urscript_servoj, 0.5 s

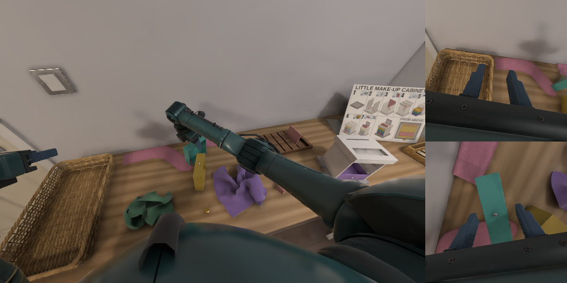R joints 60 -2 -52 54 26 -99 -84, 593 -59 115, 18 -23 -96, -83 -55 -2, 63. L joints 16 18 26 133 35 -99 172, 465 355 301, 83 -8 -55, -10 -100 0, 38. Torso joints 455. Base. Head -15 44. Camera 109 -21 587, 69 -19 -69, -26 -97 0
servoj([1.0464, -0.0406, -0.9152, 0.9359, 0.4471, -1.7288, -1.4665]) # right
rq_move(109) # right
servoj([0.2868, 0.3109, 0.4530, 2.3145, 0.6028, -1.7254, 3.0021]) # left
rq_move(168) # left
set_torso([0.455])
set_base([0.000, 0.000, 0.0000])
set_head([-0.2609, 0.7679])

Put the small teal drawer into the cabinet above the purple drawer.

servoj([1.0325, -0.0414, -0.9216, 0.9016, 0.4399, -1.6827, -1.4753]) # right
set_head([-0.2589, 0.7676])
